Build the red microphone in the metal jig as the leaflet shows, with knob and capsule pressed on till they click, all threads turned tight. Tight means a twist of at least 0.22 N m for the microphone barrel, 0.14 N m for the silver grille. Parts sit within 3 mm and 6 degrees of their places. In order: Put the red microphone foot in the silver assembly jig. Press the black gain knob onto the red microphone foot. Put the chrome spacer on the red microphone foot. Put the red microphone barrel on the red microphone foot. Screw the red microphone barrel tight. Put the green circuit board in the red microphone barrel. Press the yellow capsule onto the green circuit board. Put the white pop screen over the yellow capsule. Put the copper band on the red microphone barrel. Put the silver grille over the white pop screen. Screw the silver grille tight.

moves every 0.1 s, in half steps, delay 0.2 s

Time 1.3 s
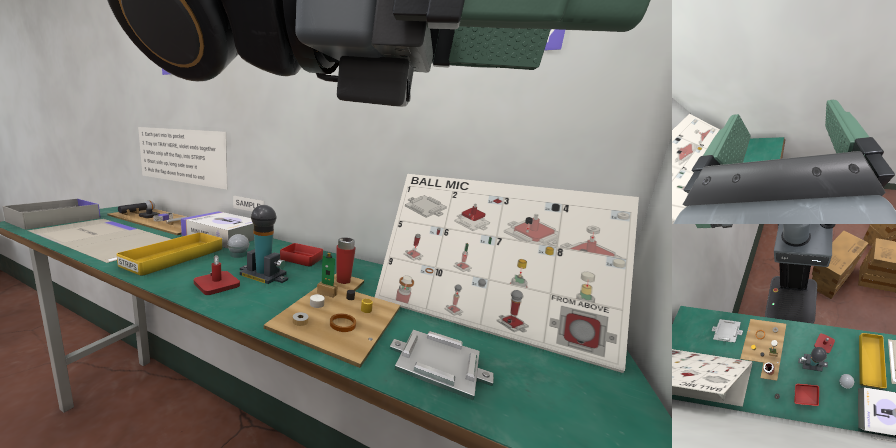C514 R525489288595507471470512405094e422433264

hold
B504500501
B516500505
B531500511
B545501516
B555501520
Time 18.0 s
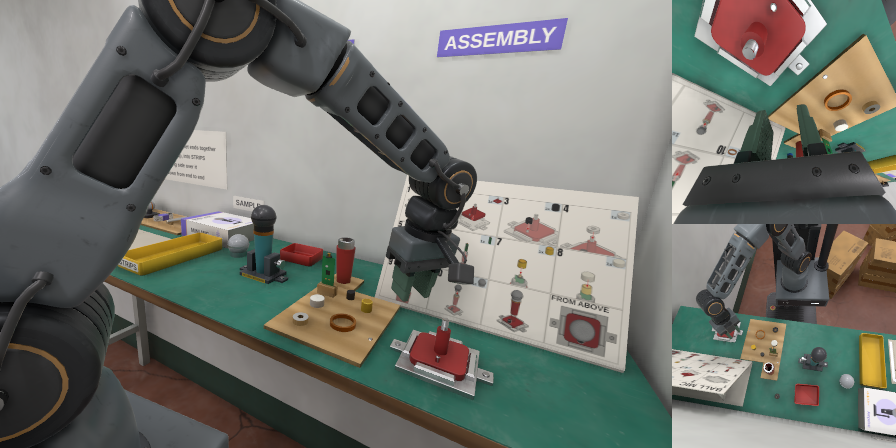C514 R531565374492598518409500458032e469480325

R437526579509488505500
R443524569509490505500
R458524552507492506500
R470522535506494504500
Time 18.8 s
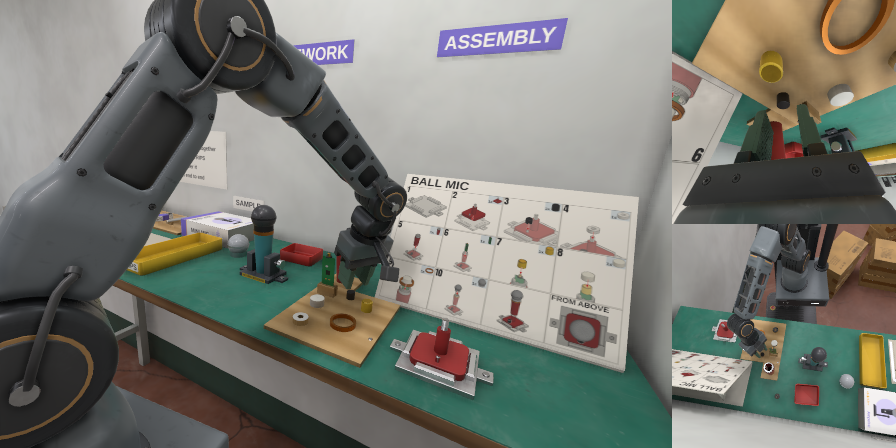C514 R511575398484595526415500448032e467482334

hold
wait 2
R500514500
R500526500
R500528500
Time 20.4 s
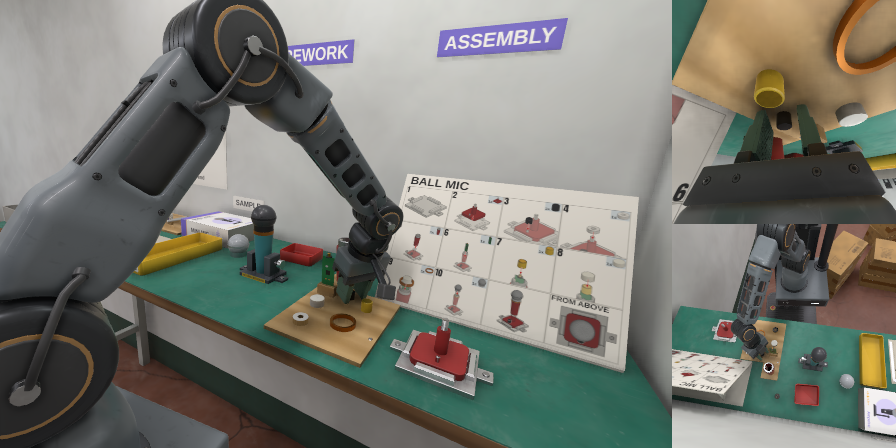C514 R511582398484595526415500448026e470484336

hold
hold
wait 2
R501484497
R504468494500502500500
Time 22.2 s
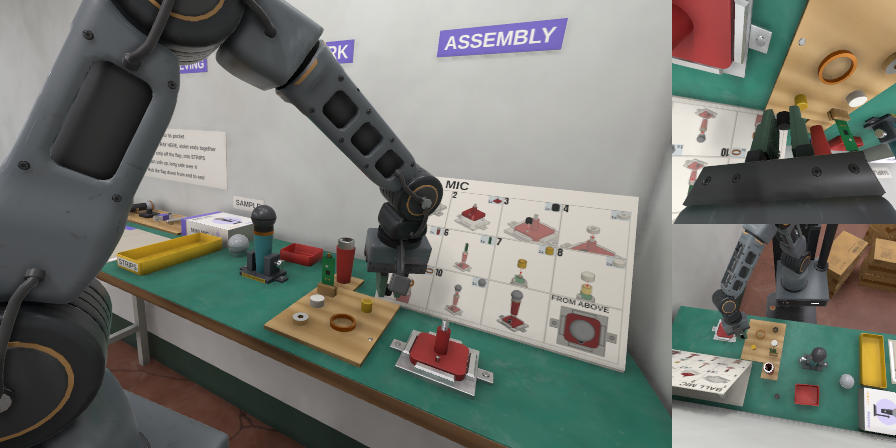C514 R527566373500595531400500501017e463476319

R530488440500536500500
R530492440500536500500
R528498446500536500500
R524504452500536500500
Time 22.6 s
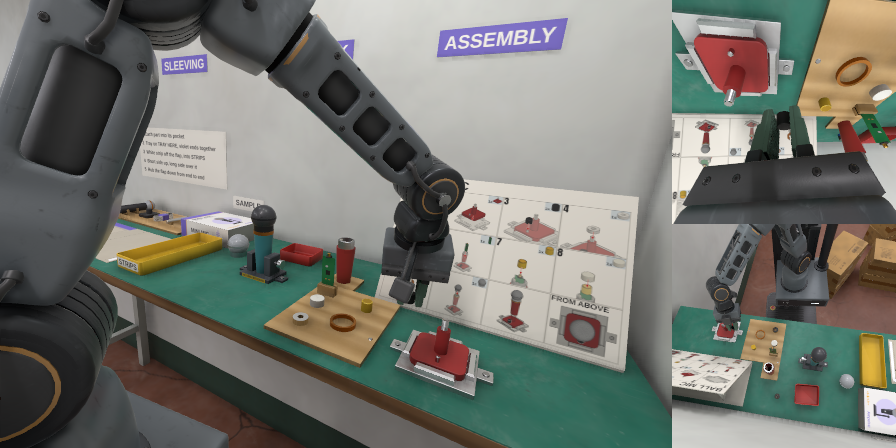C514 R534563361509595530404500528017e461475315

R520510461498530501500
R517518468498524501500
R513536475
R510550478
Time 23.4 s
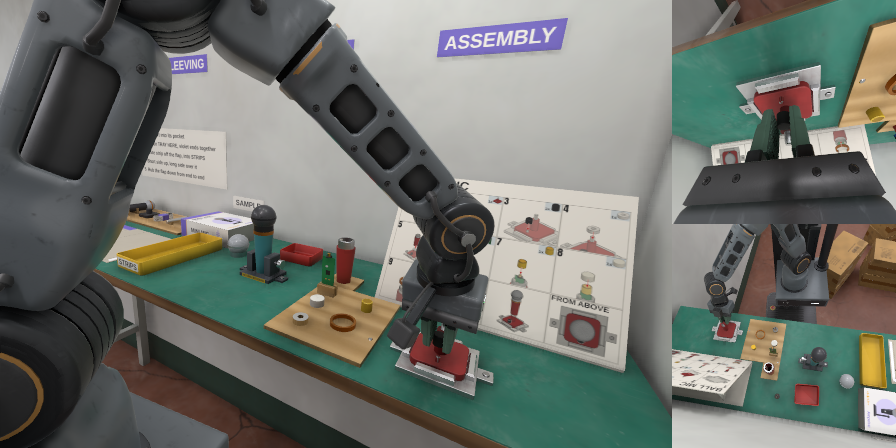C514 R541573348516595526415500552017e467477314

hold
R498500501500502500500
hold
hold
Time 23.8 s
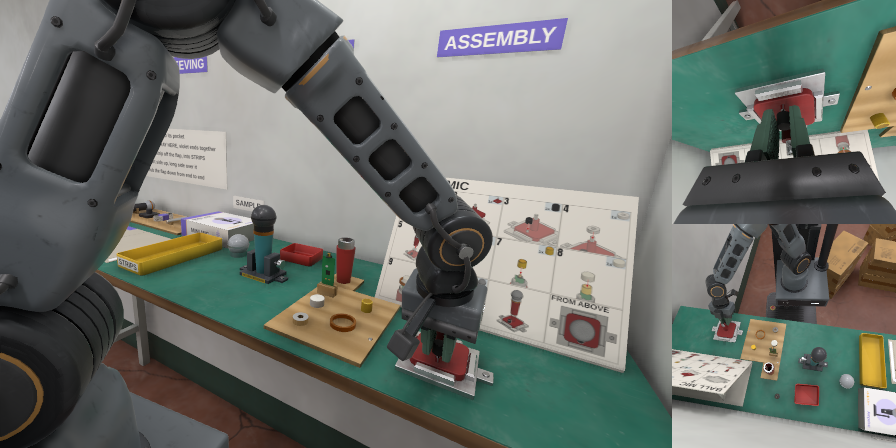C514 R541575348516595525415500552017e467477314

hold
R502502499
R502506499
R502508499
R500510500
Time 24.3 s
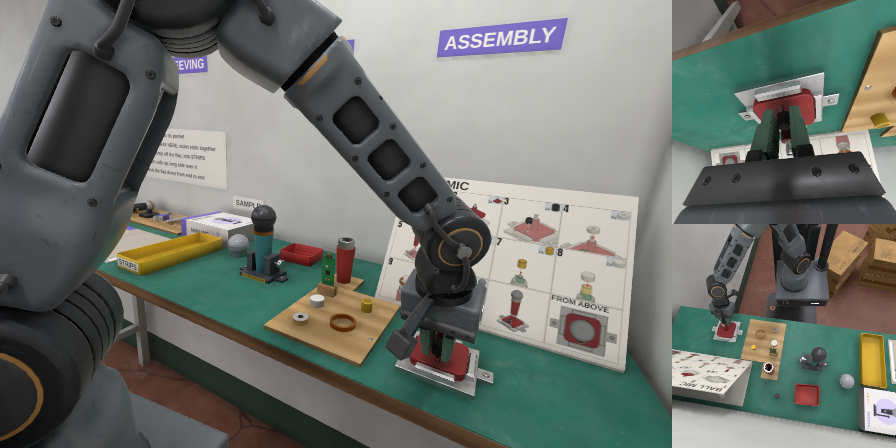C514 R541575348516595525415500553017e467477314

R500512500
R500512500
R500510500
R500510500
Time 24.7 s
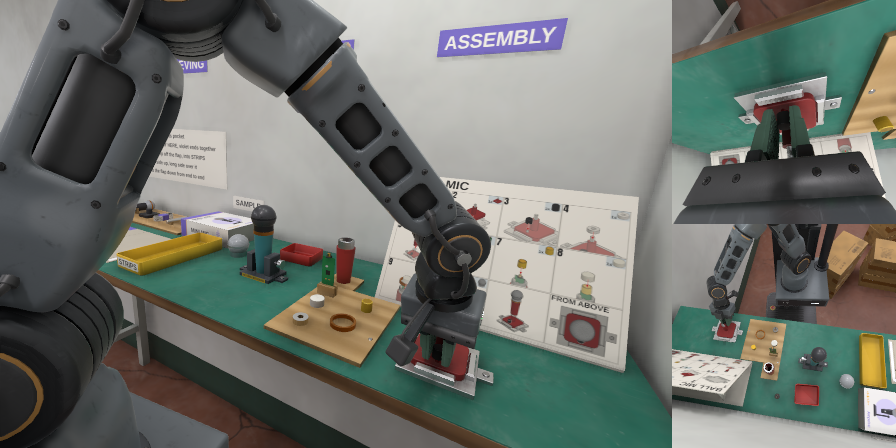C514 R541577348516595525415500553017e468477315

R501512502
R500514500
R500518500
R500522500
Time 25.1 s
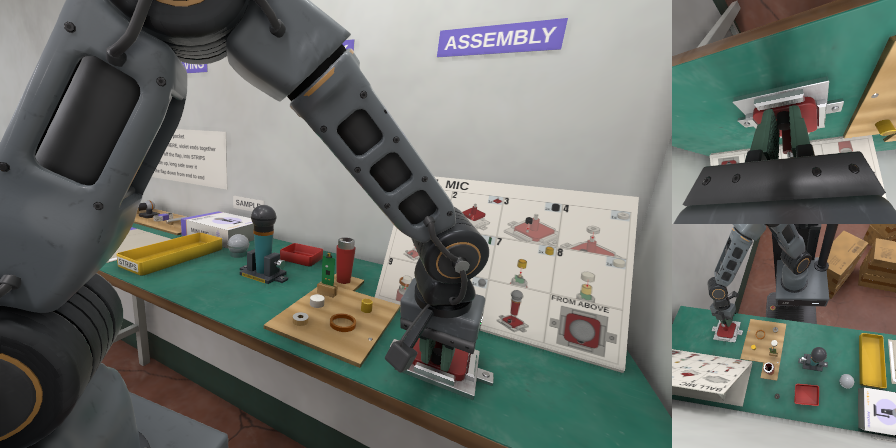C514 R541578348517595526415500553017e469478315

R500528500
R500530500
R500534500
R503502501500500500500
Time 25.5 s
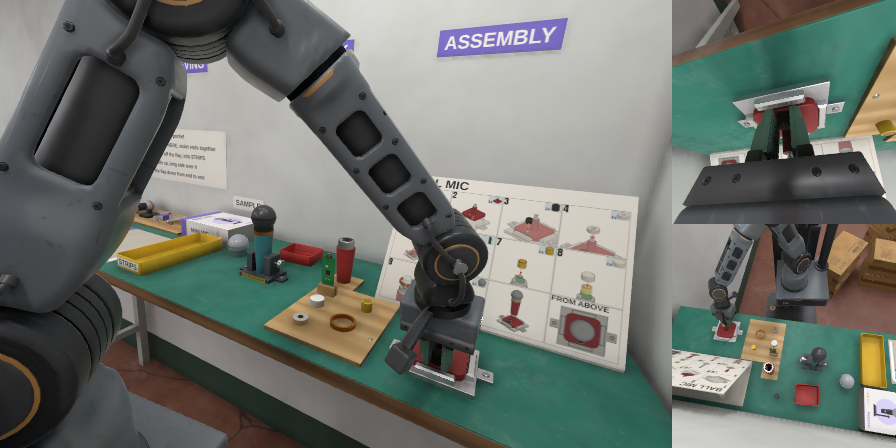C514 R541578348517595526415501553017e469478315

R501498502498500501500
hold
hold
hold
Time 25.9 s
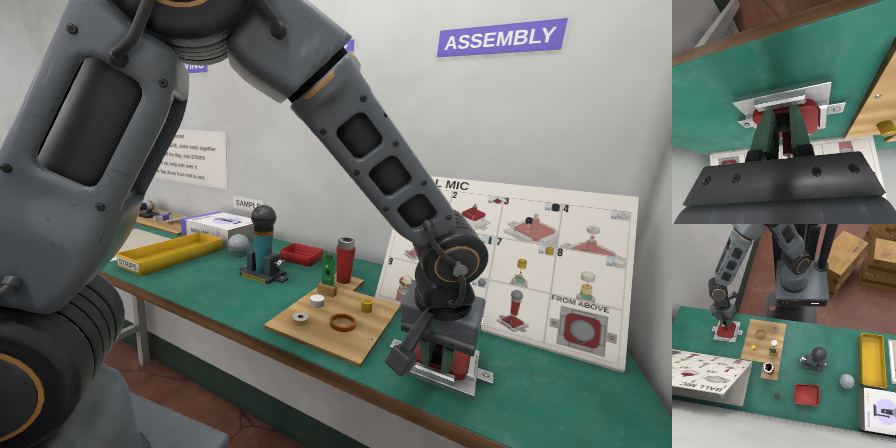C514 R541579348517595526415501553017e469478315

hold
R500498500500500500513
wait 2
R497500499
hold
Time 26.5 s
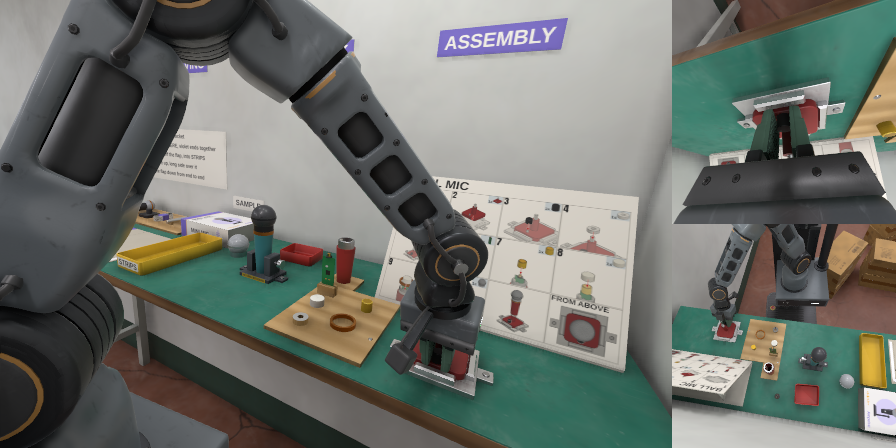C514 R541579348517595526415501553019e469478315

R500500500
hold
R500500500
hold
hold
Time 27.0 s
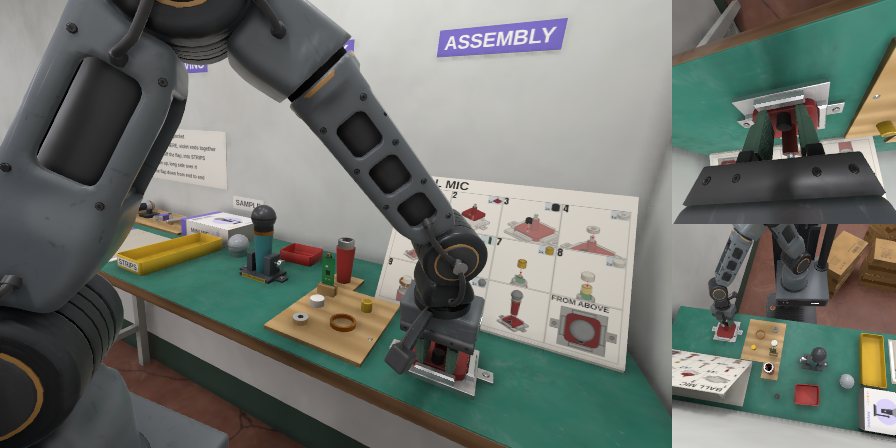C514 R541579348517595526415501553030e469478315

R500482500
R498460501
R488440508
R474434516501500502520
R456444529
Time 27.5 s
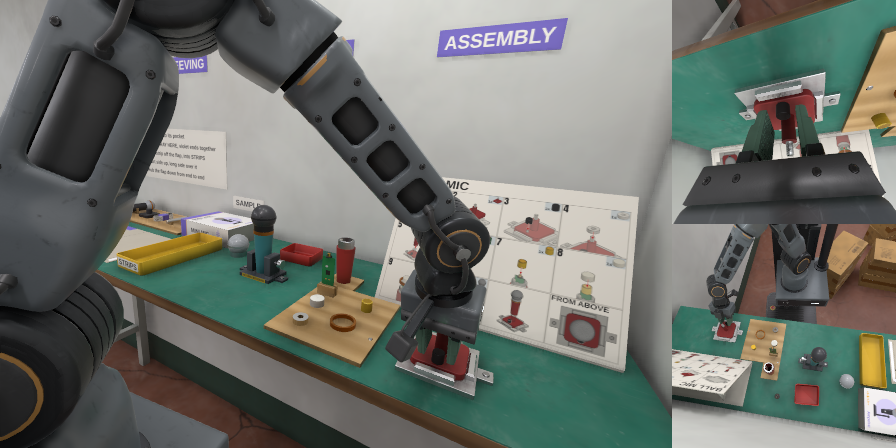C514 R540572348517595526415501553030e465476314

R438464539501502502500
R421490549500504500500
R410504554503504501500
R406516555503504501500
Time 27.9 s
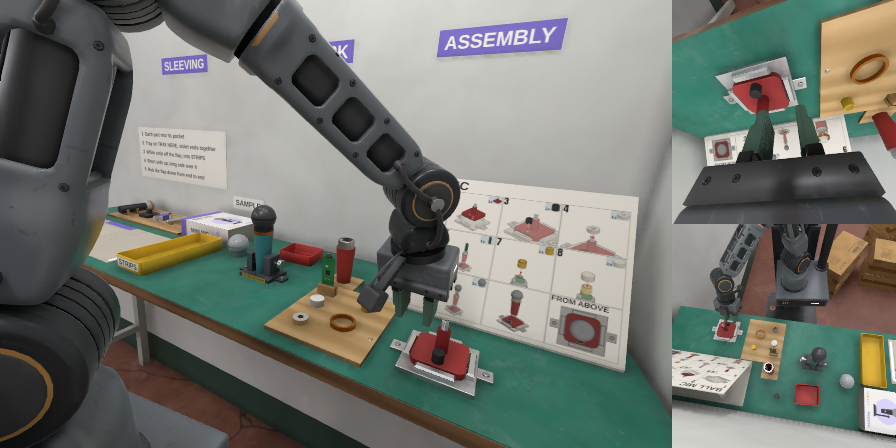C514 R528564356517595526416500554038e453472312

R407520553
R407526551500504500500
R407528546
R412528544503504501500
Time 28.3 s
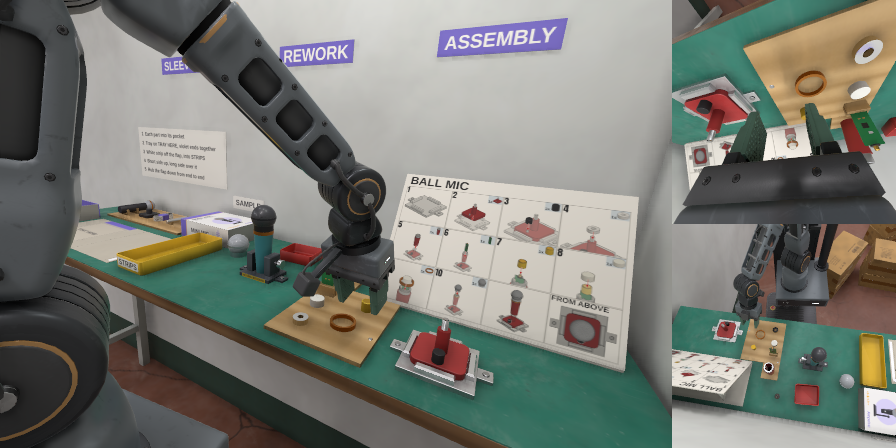C514 R509567367518595526418500557050e445471311

R422526537
R439526530
R459524521
R477526512
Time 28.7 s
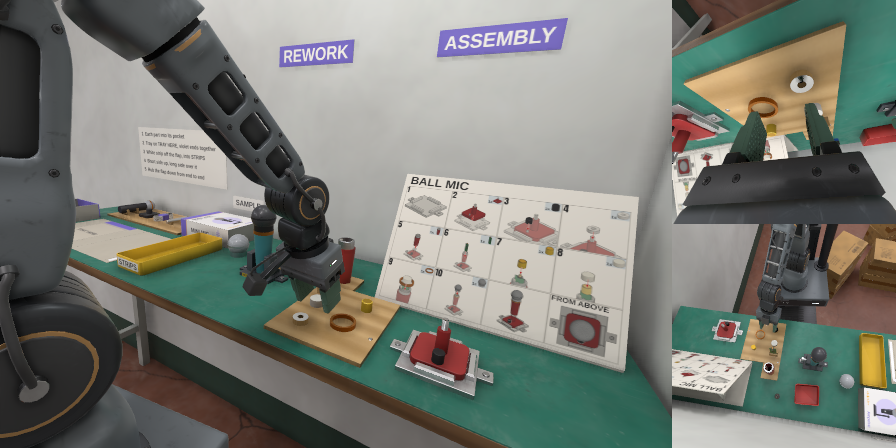C514 R493573374519595526419500558050e442471310

R490524507
R496516502500502500500
hold
hold
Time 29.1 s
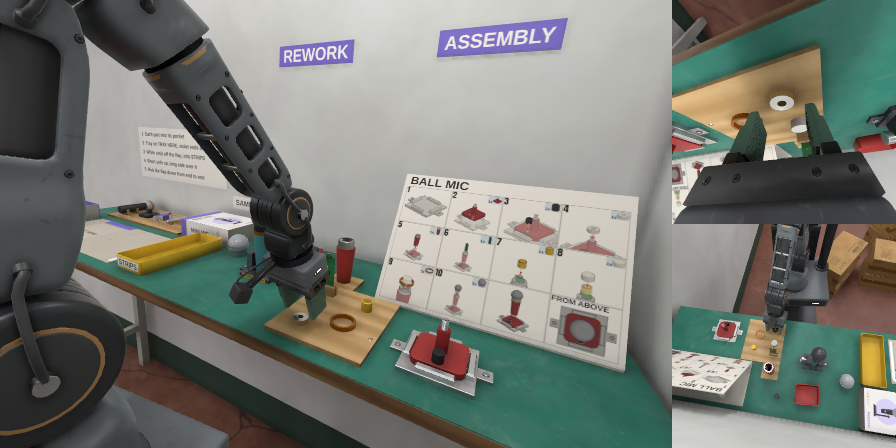C514 R489577376519595526419500559050e444471313

R500500500
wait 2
R500508500
R501518502500500500472
R501520502
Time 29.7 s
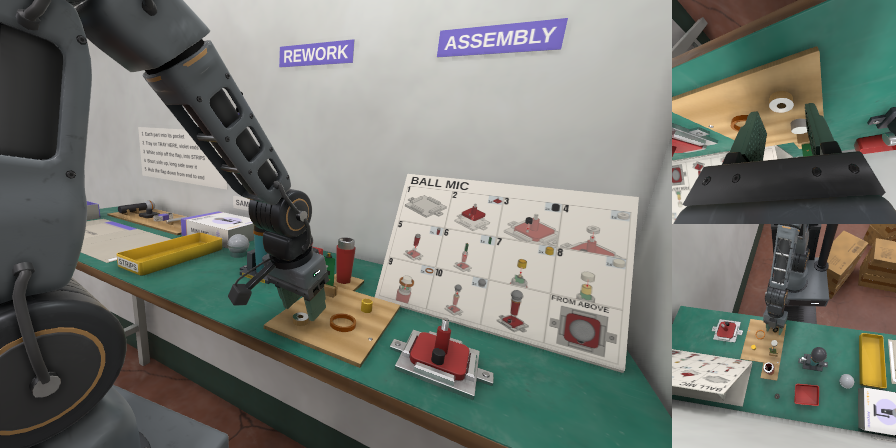C514 R489577376519595526419500559050e443471313

R501516502
hold
R500504500
hold
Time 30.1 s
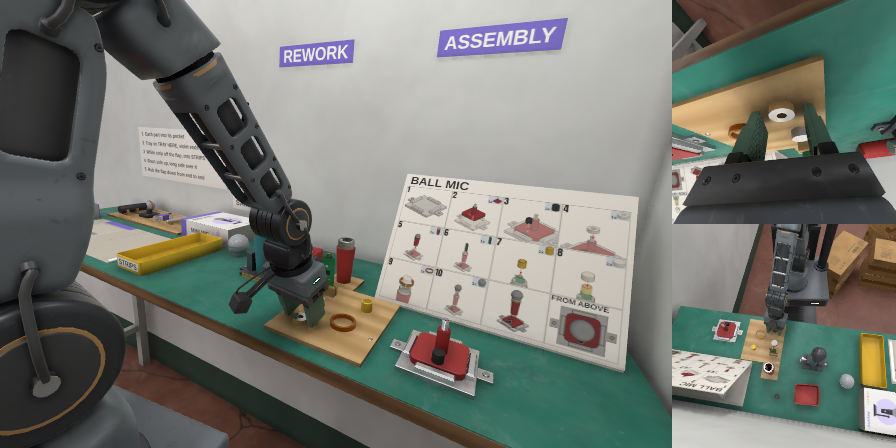C514 R489581376519595526419500559037e446472316

hold
hold
hold
R504482498
R509464496
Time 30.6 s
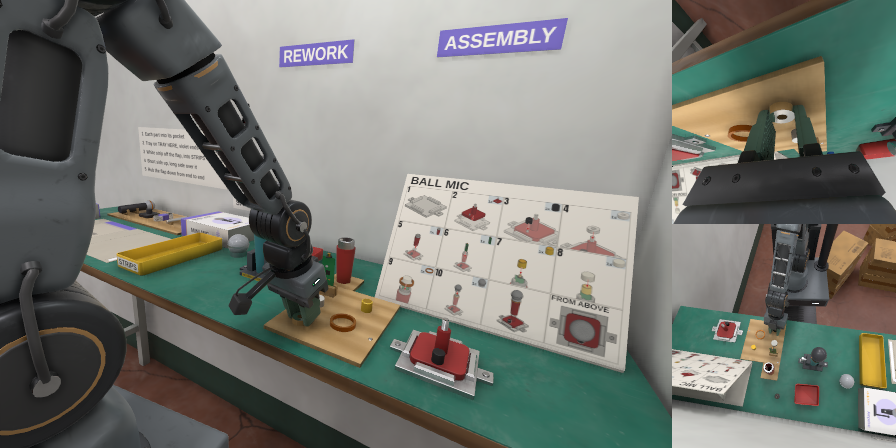C514 R489581376519595526419500559027e446472316

R533458490500508500500
R560460482500514500500
R585460475500522500500
R598460469500524500500
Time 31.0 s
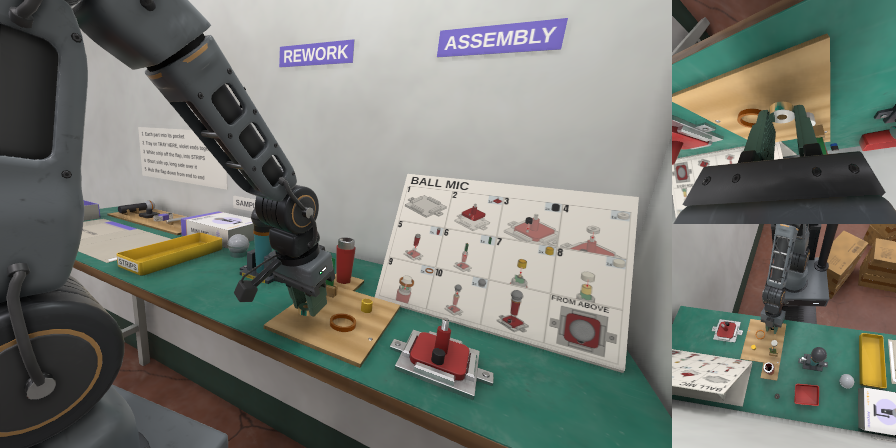C514 R494575375520595525421500562027e444471313

R604462464500526500500
R610464462499528498500
R609468460499528498500
R609474460499528498500
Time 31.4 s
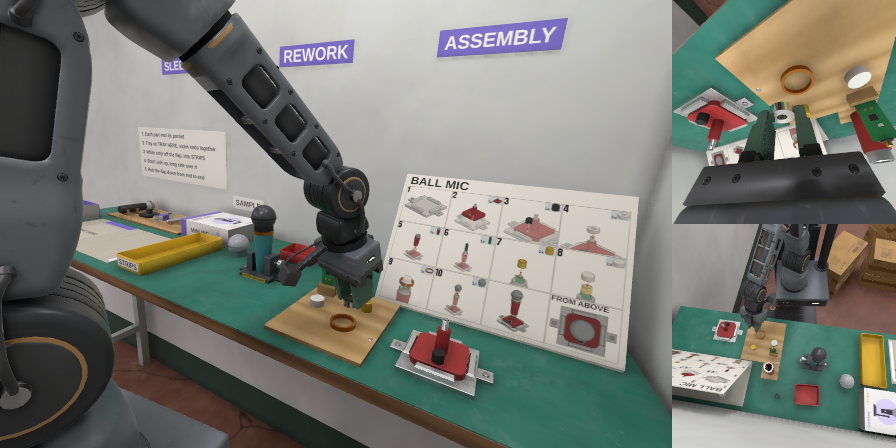C514 R517566367524595522435499576027e448472313

R606478459499528498500
R596482461500526500500
R577490467500522500500
R557498476499518498500
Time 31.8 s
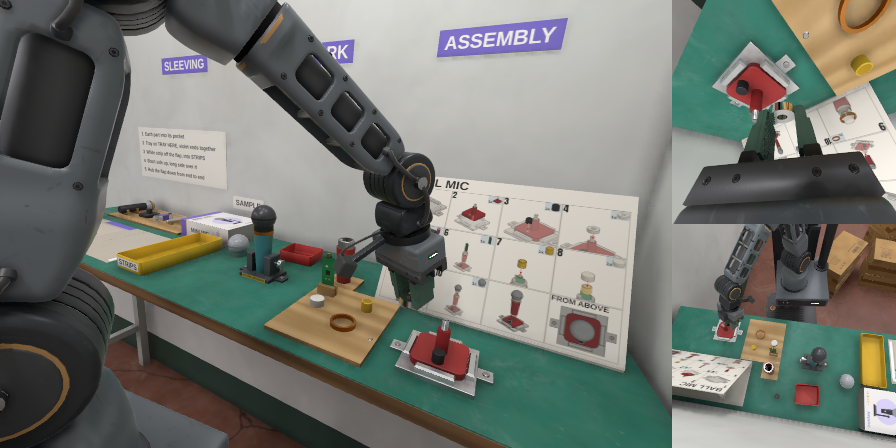C514 R538561359527595517451499587027e458474316

R534510487499510498500
R516518493
R505516498
hold
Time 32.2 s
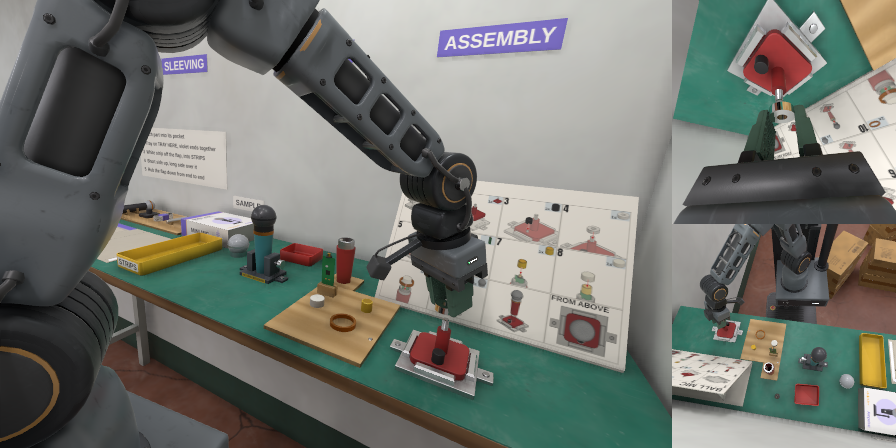C514 R547562355529595514458499591027e463476317

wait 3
R500502500
R503506501
R503510501
R503510501
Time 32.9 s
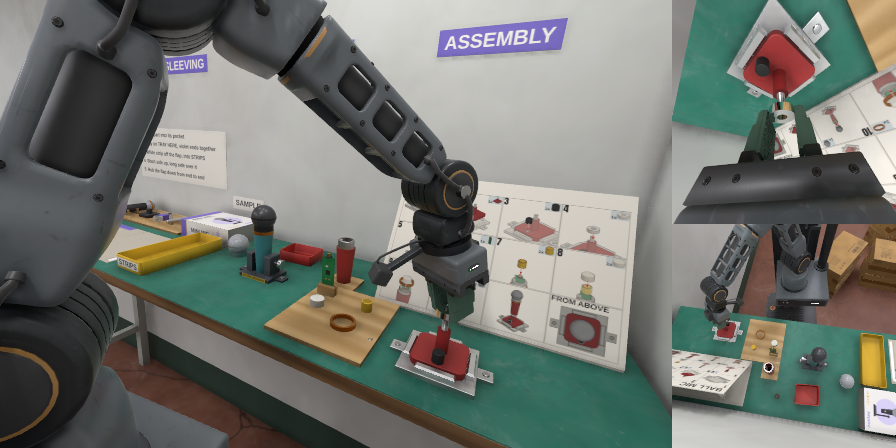C514 R547563355529595514458499591027e464476317

R500510500
R500510500
R500510500
R500510500
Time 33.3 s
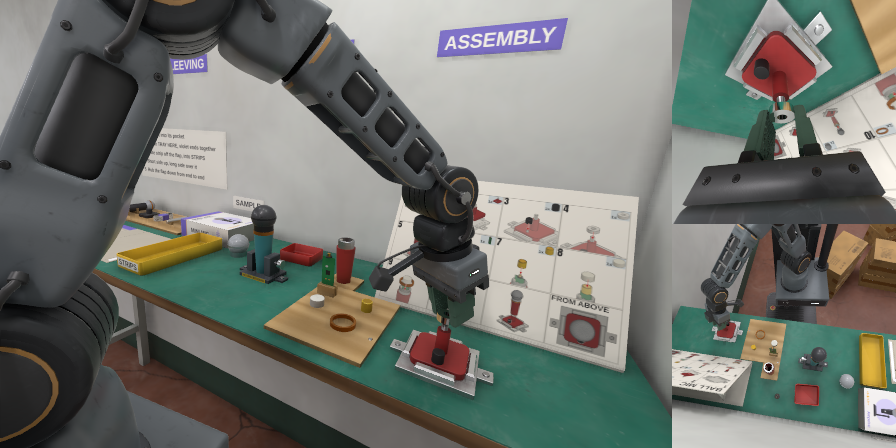C514 R547566355529595514458499591027e465477318

R500510500
R500510500
R500510500
R500510500
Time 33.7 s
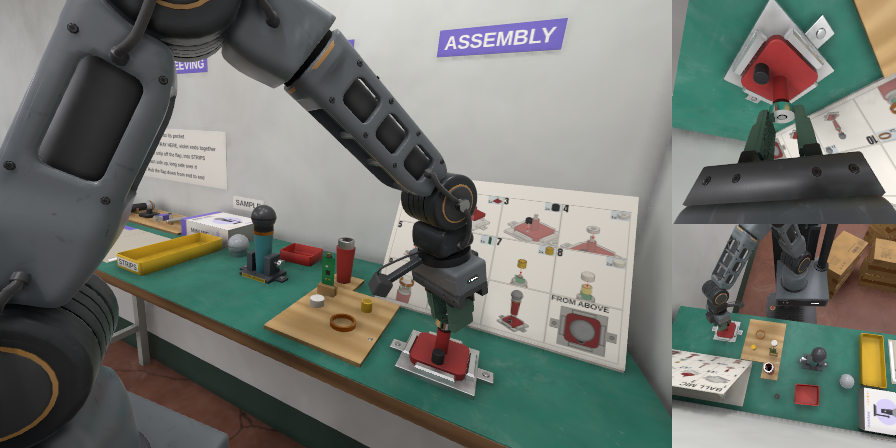C514 R547567355529595514458499591027e466477318

R500508500
hold
hold
R500504500500500500513
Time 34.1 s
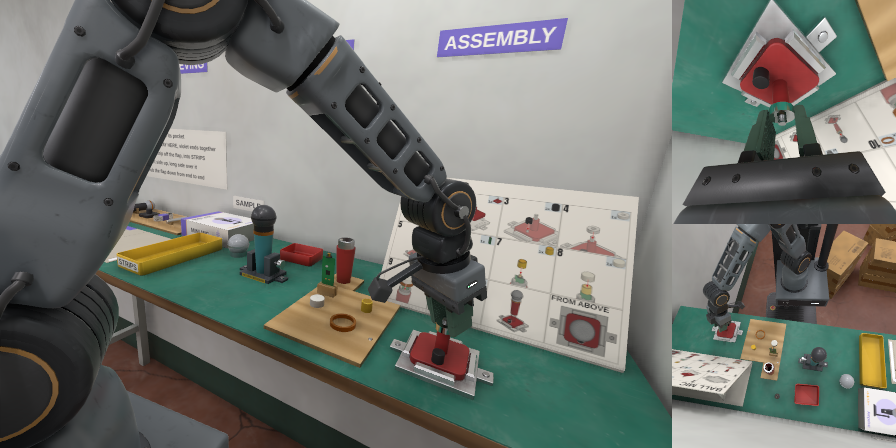C514 R547569355529595514458500591026e467477318

hold
hold
hold
hold
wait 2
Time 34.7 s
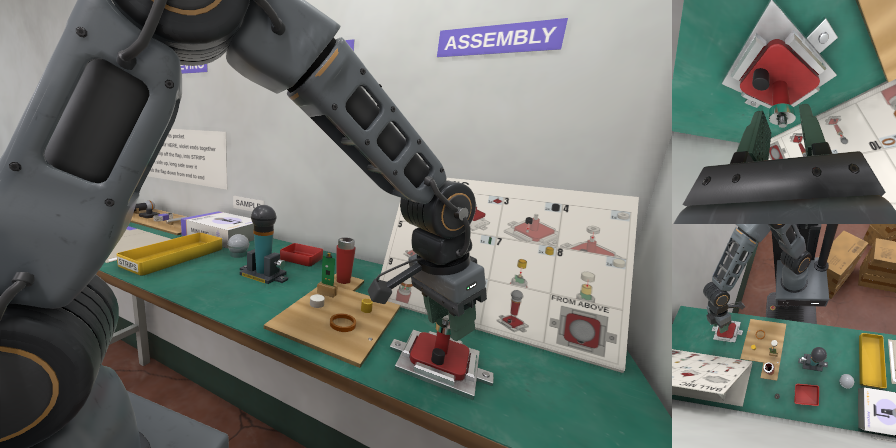C514 R547570355529595514458500591039e467477318

hold
R499482503
R496468506500500500521
R488462523500494500500
R479466542498486501500
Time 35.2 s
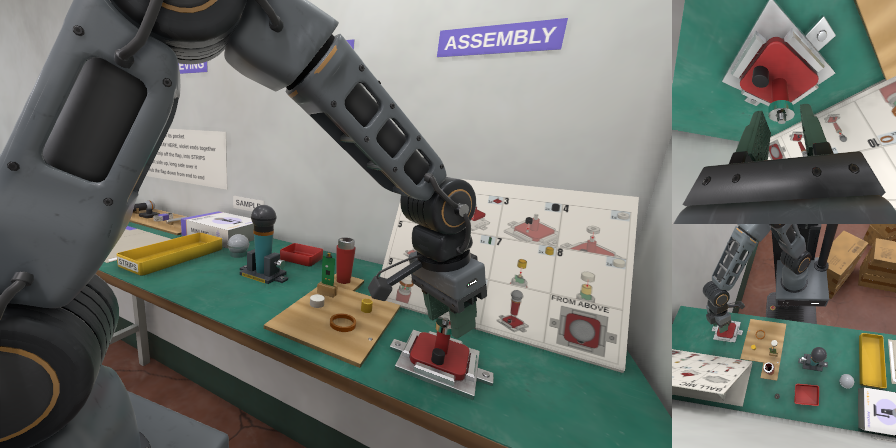C514 R547566356529595514458500591039e465477318

R469468567498476501500
R459468584499472503500
R454468593499470503500
R452468594498468501500
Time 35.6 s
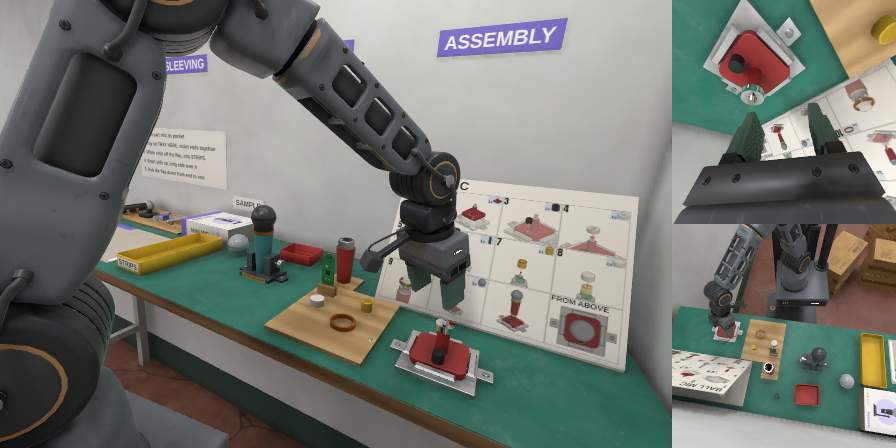C514 R541560368526595517445500584060e462476320

R451472592500468500500
R450476593499468503500
R447480587493470508500
R449484582485472511500
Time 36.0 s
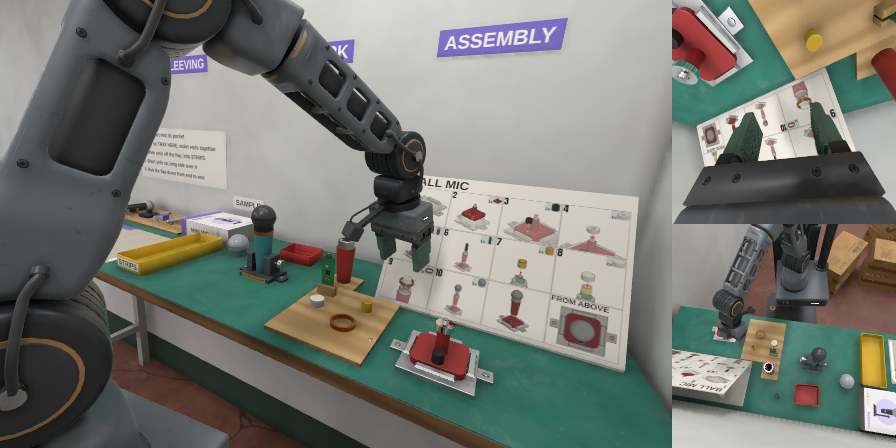C514 R531553388521595521428501569060e460476324

R449486578481472511500
R448490574481470511500
R447492572483472512500
R449494571483472512500
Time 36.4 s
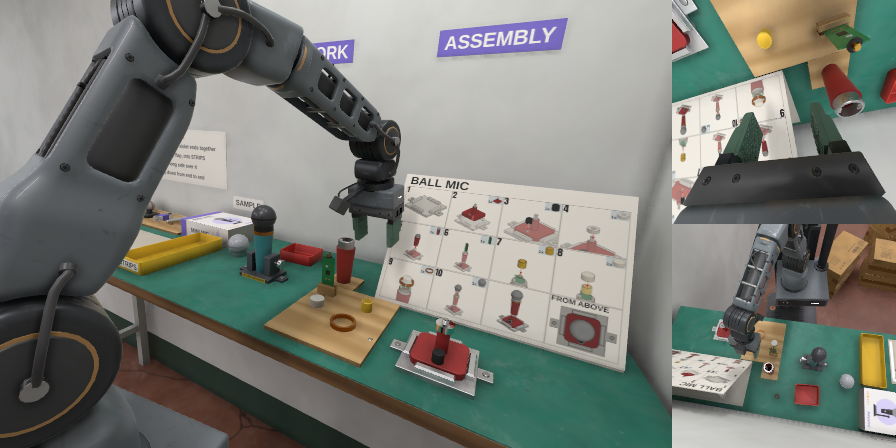C514 R520550404510599512415502552060e462480334

R456498559485476511500
R464504547486480508500
R477512532492486506500
R486522522495492502500
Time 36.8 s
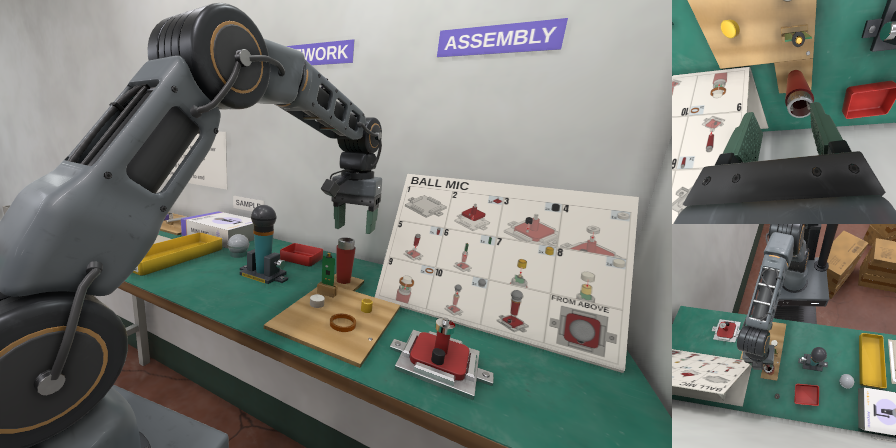C514 R510550416501600502407501537060e464487345

R492528510
R495526504
R500516500
hold
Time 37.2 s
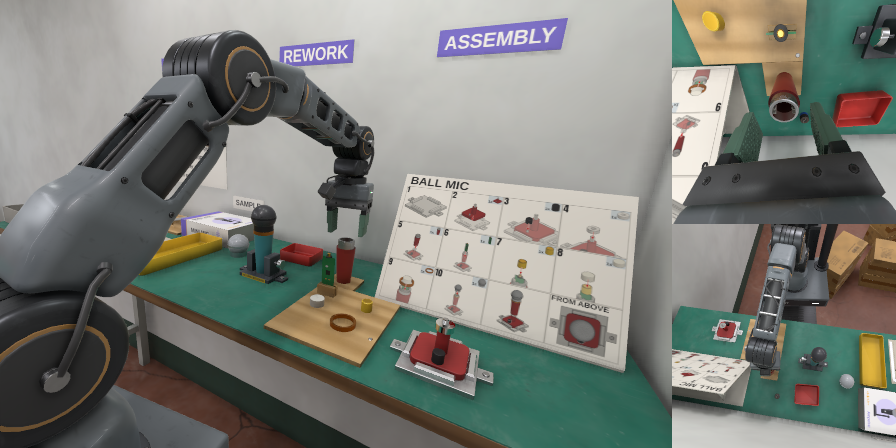C514 R508555419500600499406501533060e464489348

hold
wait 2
R501512502
R501524502501500502460
R501526502501500502460
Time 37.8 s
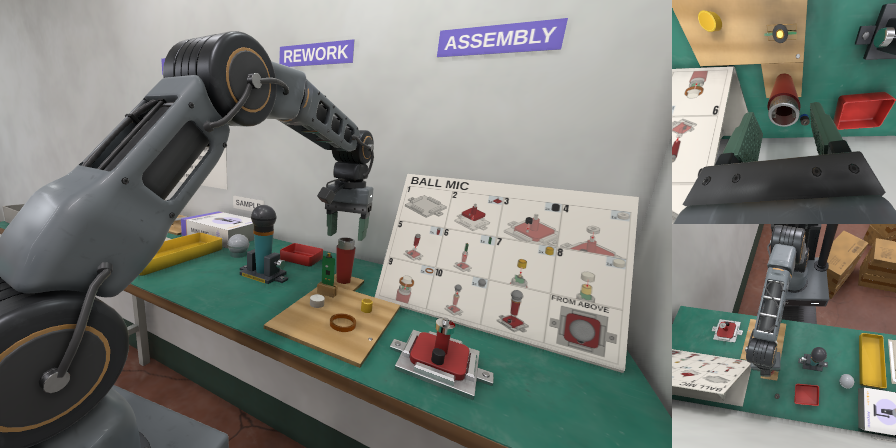C514 R508556419500600500406501533060e464489348

R502520499500500500460
hold
R500506500500500500460
R500500500500500500460
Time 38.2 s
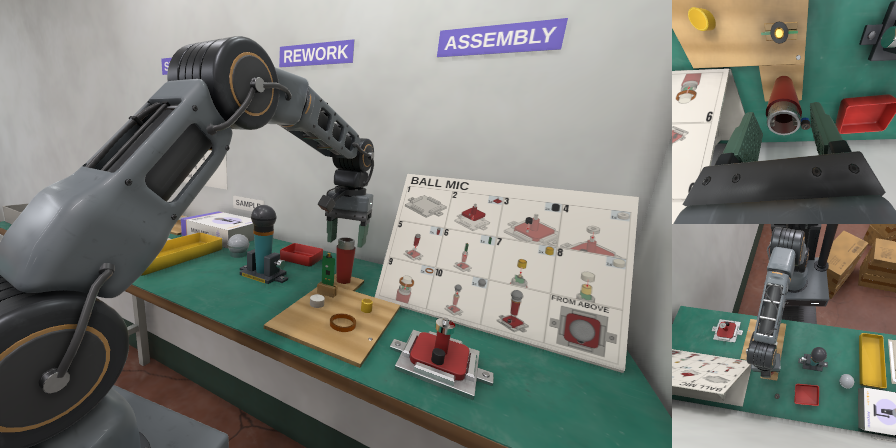C514 R508561420500600500406500533054e465490349

R500500500500500500460
hold
hold
R500482500
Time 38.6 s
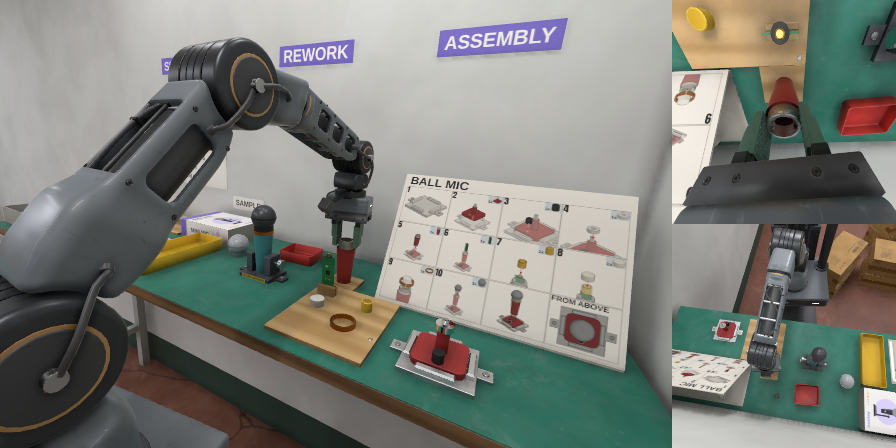C514 R508561420500600500406500533037e465490349

R499460498
R504432494
R509416485
R520418467500498500500
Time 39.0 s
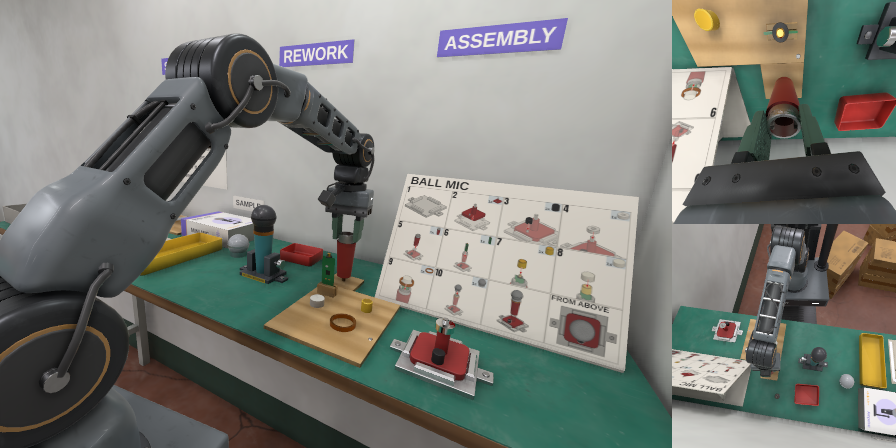C514 R508556419500600500406500533037e465490349

R532432448500496500500
R546452431500496500500
R553466419500494500500
R556478409500494500500
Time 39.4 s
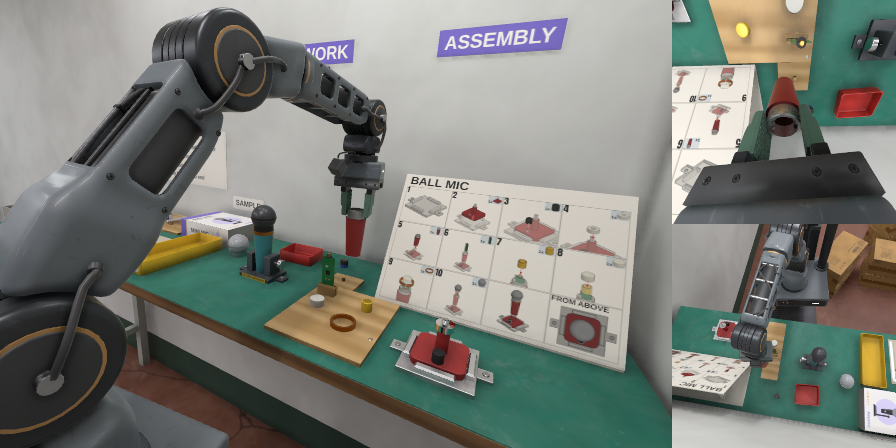C514 R515539410500600500405500531037e464485341

R554482410499494498500
R553488408499494498500
R552492406497494499500
R551494405498494501500
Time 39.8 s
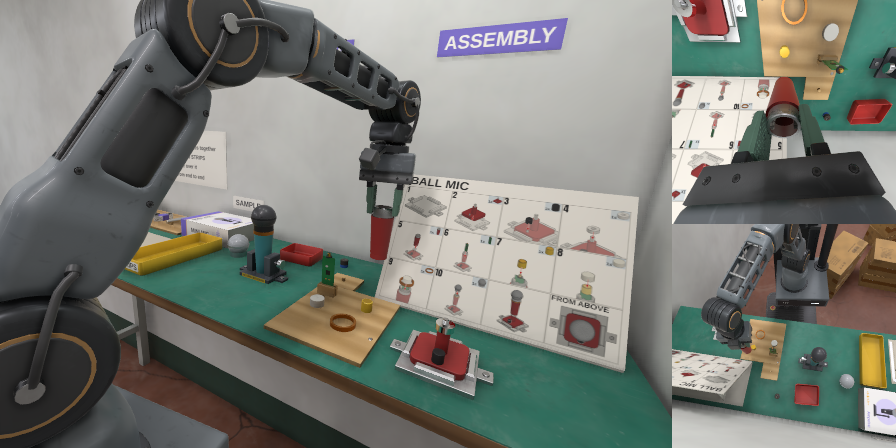C514 R526535391500600501404500527037e465480331

R549498404500494500500
R545502405500494500500
R543504406499494498500
R538504419497494499500
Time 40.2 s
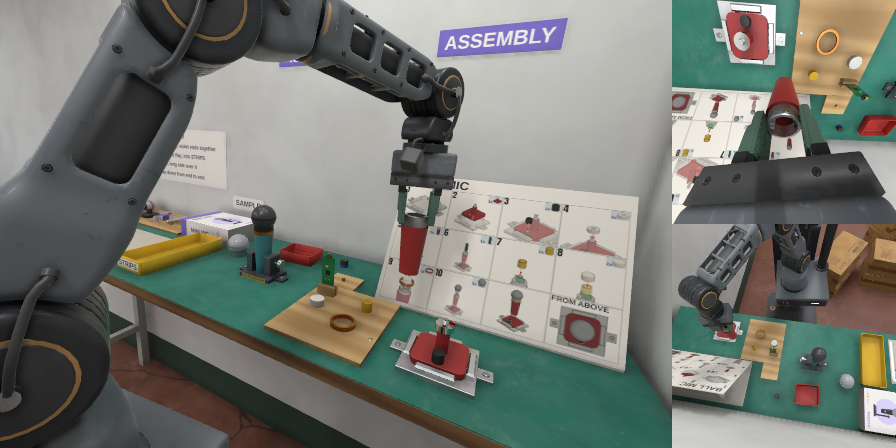C514 R537535371500600501403500523037e466478324

R531508431
R522518451500498500500
R514526467500498500500
R509530485
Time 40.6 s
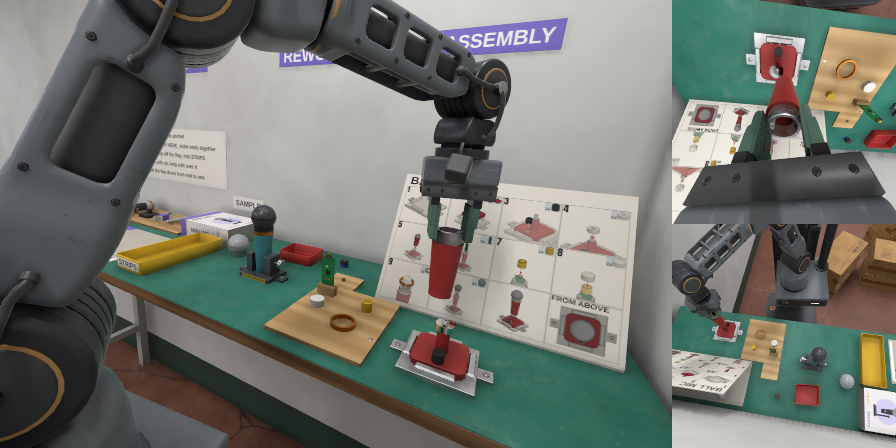C514 R543537356500600500402500520037e467478319

R504526494
R502516499
R500506500
hold
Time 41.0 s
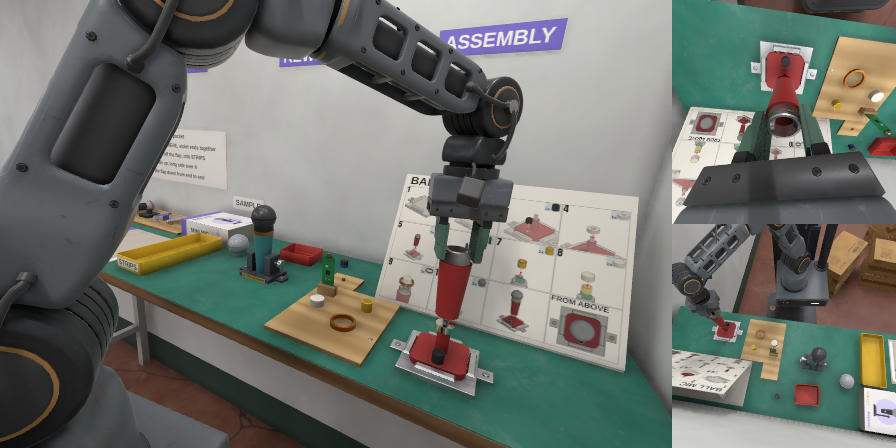C514 R545542354500600500402500519037e468478319

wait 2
R500500500
R498506501
R498510501
R500510500
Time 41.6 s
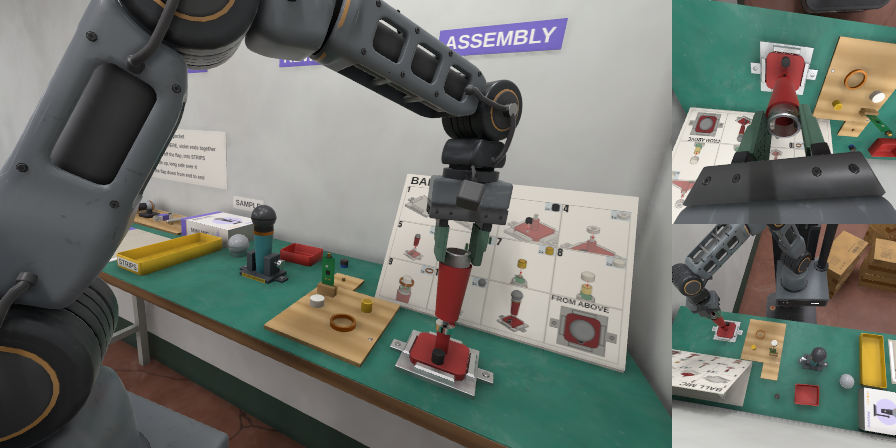C514 R544543354500600500402500519037e468478319

R500508500
R500510500
R500508500
R500500500
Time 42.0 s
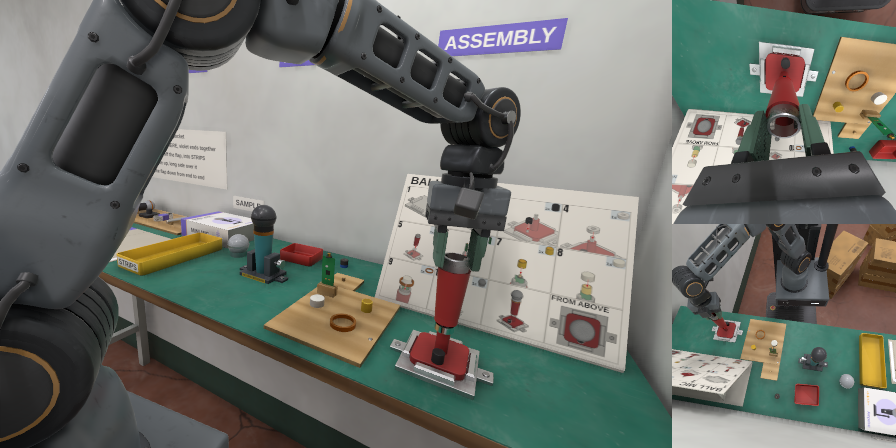C514 R544544354500600500402500519037e468478319

hold
hold
hold
hold
